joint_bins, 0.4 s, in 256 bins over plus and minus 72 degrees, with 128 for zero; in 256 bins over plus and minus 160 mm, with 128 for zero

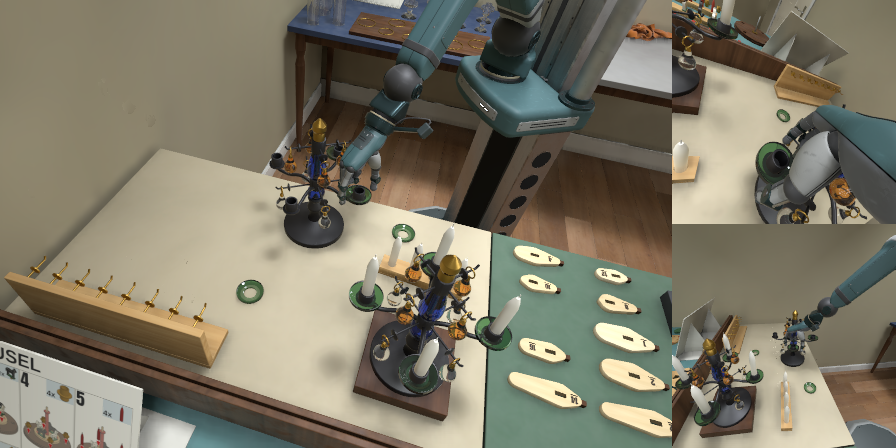R joints -30 33 107 2 13, 564 315 167, -5 13 -99, 94 33 0, 46, tips 15 5 124, 15 88 126, 6 43 74. Torso joints 651. Base. Camera 833 932 785, -23 -64 -73, -96 26 8

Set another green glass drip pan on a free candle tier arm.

131 115 123 153 128 128 128 127 128 128 130 128 128 128 128 128 128 128 128
